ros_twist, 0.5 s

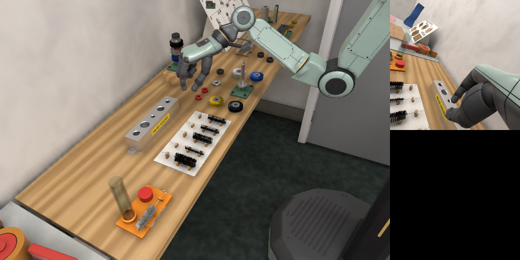R 540 331 162, 11 32 -94, 50 80 33, 5, tips 20 39 149, 21 74 150, 8 53 90, -13 48 80. Base. Camera -47 881 684, 54 -51 -67, -73 -68 -7

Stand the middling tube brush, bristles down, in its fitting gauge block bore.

twist: {linear: {x: 0.022, y: -0.034, z: -0.098}, angular: {x: -0.03, y: 0.21, z: 0.63}}
gripper: {position: 0.005}
thumb: {thumb_x: 0.000, thumb_y: 0.000, thumb_z: 0.000}
index: {index_x: 0.000, index_y: 0.000, index_z: 0.000}
middle: {middle_x: 0.000, middle_y: 0.000, middle_z: 0.000}
ring: {ring_x: 0.000, ring_y: 0.000, ring_z: 0.000}
cmd_vel: {linear: {x: 0.000, y: 0.000}, angular: {z: 0.000}}
